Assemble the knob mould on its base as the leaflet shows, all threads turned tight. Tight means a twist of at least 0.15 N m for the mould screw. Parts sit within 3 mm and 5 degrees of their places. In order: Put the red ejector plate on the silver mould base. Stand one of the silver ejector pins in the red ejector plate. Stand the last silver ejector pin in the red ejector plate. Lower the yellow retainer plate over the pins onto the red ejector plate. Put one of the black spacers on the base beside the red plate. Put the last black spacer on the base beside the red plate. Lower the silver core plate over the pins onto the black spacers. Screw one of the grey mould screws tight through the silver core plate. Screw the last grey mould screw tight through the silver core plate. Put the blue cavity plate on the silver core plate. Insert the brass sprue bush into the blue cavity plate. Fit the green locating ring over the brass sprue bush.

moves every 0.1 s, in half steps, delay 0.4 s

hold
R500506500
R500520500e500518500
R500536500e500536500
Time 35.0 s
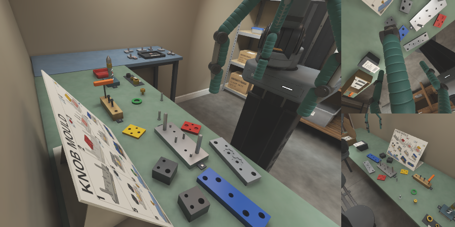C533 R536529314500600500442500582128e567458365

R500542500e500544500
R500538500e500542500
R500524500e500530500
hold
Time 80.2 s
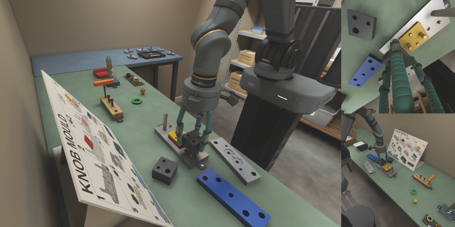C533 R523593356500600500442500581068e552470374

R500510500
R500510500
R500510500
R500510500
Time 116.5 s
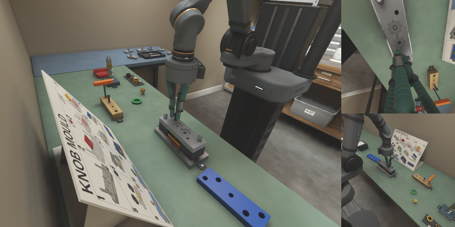C533 R509585380499600501453500412011e539465403

R500510500
R500510500
R500506500
hold
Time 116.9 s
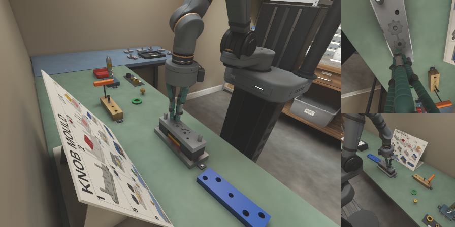C533 R509587380499600501453500412011e538466402

R498502500
hold
hold
hold
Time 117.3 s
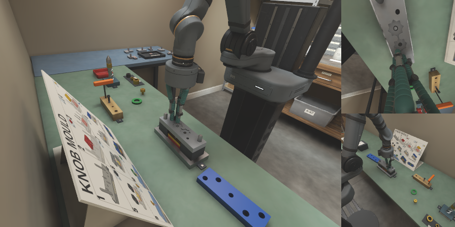C533 R510588380499600500453500412011e537467401

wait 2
R499502498500544500500
R499502498500590500500
R499502498500610500500
R499502498500610502500
R498502500501610502500
R499502498501610502500
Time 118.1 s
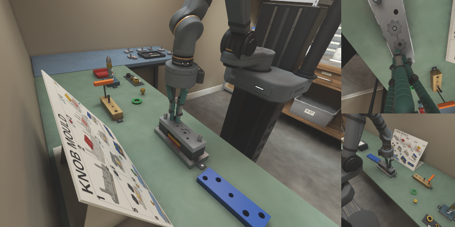C533 R510588380499600500442500418011e537467401

R499502498500610500500
R499502498500610500500
R499502498500612502500
R500502498500610502500
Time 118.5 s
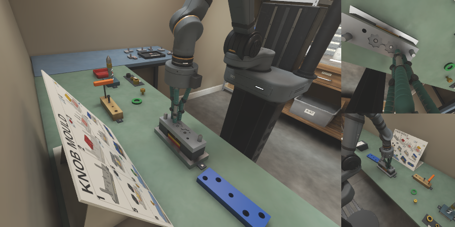C533 R510588380499600500401499485011e538467399

R500502498500610502500
R499504498500610500500
R499504498500610500500
R499504498500610502500
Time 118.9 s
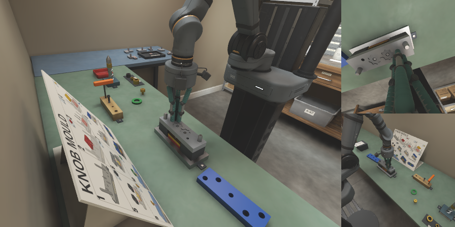C533 R510588380500600501422499562011e540467398

R499504498501610502500
R499504498502612500500
R499504498500612500500
R499504498500610500500
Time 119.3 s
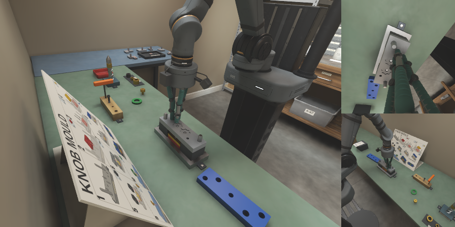C533 R510588380500600500491500600011e541468396

R500504498502610500500
R500504498502610500500
R500504498502610500500
R499504498500610500500
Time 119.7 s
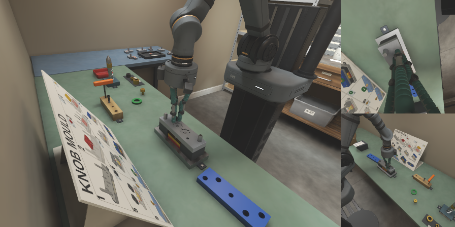C533 R510588380500600500567500574011e543469395

R499504498500610502500
R500506498502604500510
R499504498502566500509
R499506498500524500500
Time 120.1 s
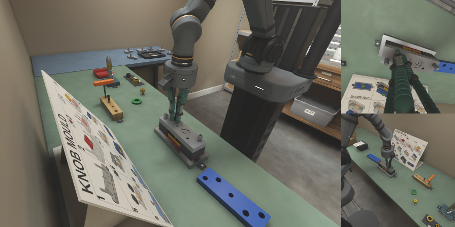C533 R510588380500600500600500503011e545470394

hold
R498506501502492500500
R498506501502454500500
R498506500500414498500
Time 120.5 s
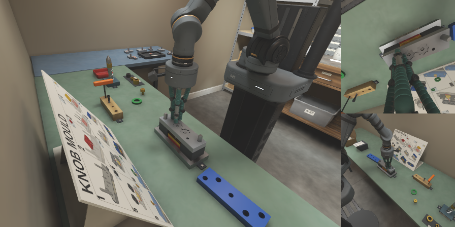C533 R510588380500600500579500439017e546470394

R502506500501394496500
R506506500502390499500
R506506501502388499500
R506506501502388499500
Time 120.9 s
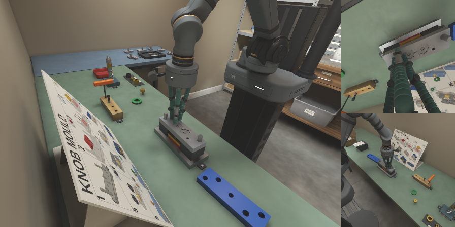C533 R509588380499600500585501448020e546470394

R503506503500388498500
R505506505500388498500
R503504505502388499500
R500504502502388500500
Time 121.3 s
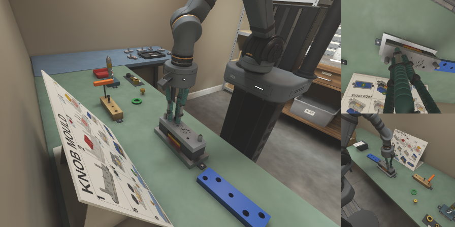C533 R509588380499600500597501523020e545469394

R500504502502388499500
R501504502500388498500
R504504501500390498500
R506504501500390498500
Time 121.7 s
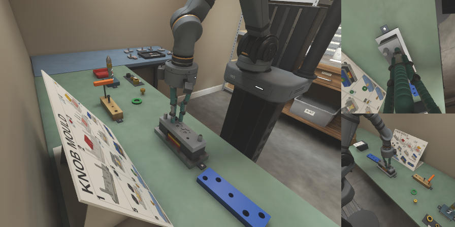C533 R509588380499600500551500586020e543468396

R506504501502390499500
R503504503502390499500
R503504503502388499500
R503502505503388497500
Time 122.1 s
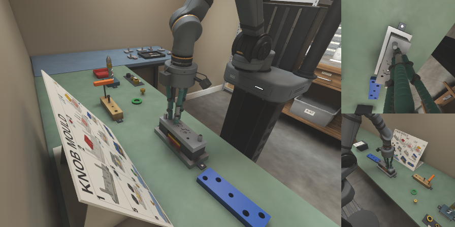C533 R509588380499600500474500596020e541467397

R503502505503390497500
R501502502500390498500
R502502500500392498500e497500503
R502502500500392498500
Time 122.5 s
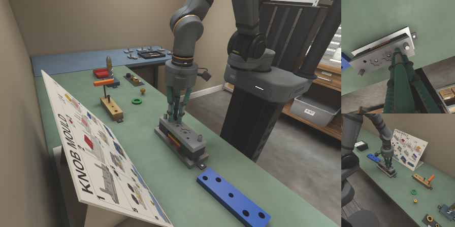C533 R509588379498600500412499548020e540467398

R502502499500390498500
R502502500500390498500
R501500502500392498500
R502500500500392498500
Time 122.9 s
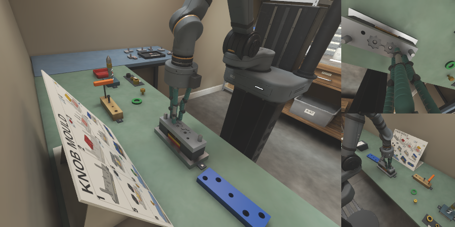C533 R509588380499600500405499469020e538467400

R500500500500392500500
R500500500500398500500
R500500500500436500500
R500500500
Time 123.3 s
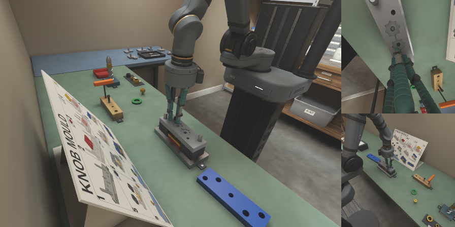C533 R509588380499600500456500410020e537467402

R500500500500496500500
R500500500500500500480
hold
hold
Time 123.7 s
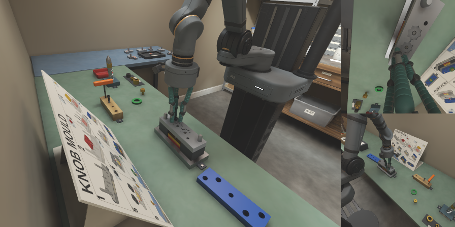C533 R509588380499600500522500402020e536467404

hold
hold
hold
hold
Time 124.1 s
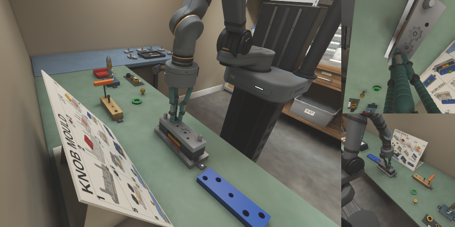C533 R509588380499600500523500403014e536467404

hold
hold
hold
R499500498500544500500
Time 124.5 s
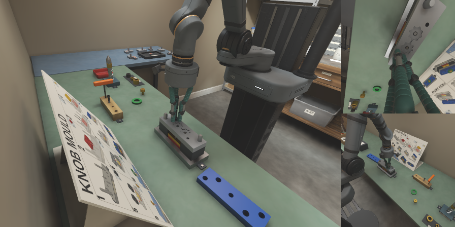C533 R510588380499600500523500403012e536467404

R499500498500588500500
R499500498500606500500
R499500498500608500500
R499500498500610502500
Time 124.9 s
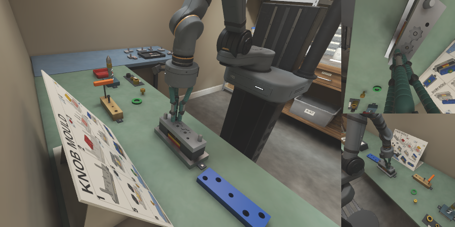C533 R510588380499600500520500402012e536467404

R499500498500610502500
R499500498500608502500
R499500498500608500500
R499500498500608500500
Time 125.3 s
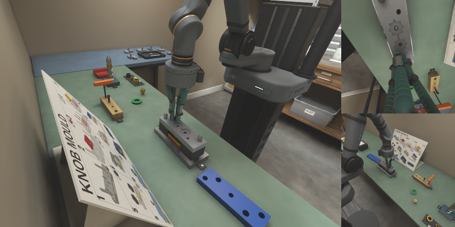C533 R510588380500600500446500416012e537467402

R499500498500608502500
R499500498500608502500e514500485
R499500498500608502500
R499500498500608502500
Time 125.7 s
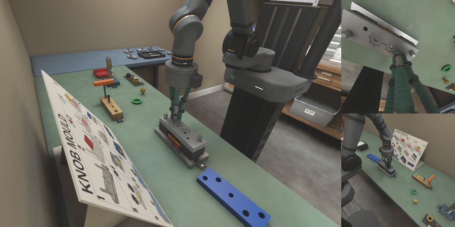C533 R510588380500600501402500480011e538467400

R499500498500608502500
R499500498500608502500
R499498498500608502500
R499498498500608502500
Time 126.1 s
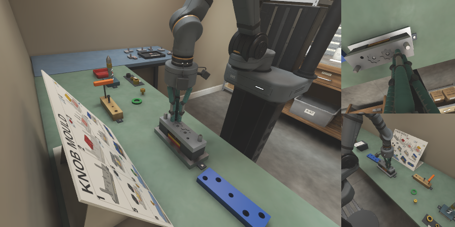C533 R510588380500600501417499556011e540467398

R499498498500608502500
R499498498500608502500
R499498498500608502500
R499498498500608502500
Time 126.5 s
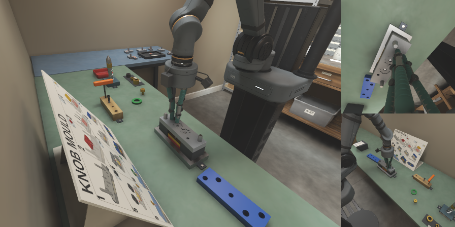C533 R510588380500600501482499598011e541468396

R499498498501608502500
R499498498501608502500
R499498498500608502500
R499498498500608502500
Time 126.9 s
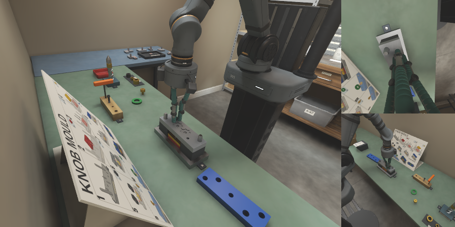C533 R510588380500600500557500582011e543469395

R499498498500608502500
R499498498500608502500
R499498498500600502510
R499498498500564500508
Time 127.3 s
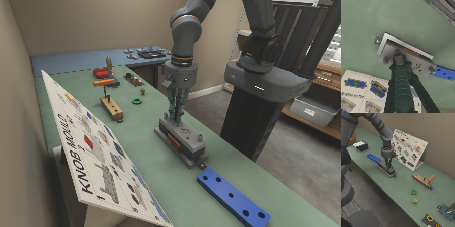C533 R510588380500600500599500516011e545469394

hold
R502500499502504500500
R502502500502492500500
R502500500500454500500
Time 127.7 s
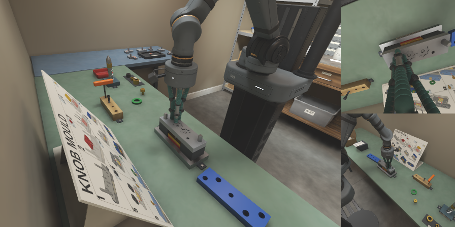C533 R509588380500600500584500446014e546470394

R500500500500416500500
R500500500500396500500
R500500500500392498500
R500500500500392498500
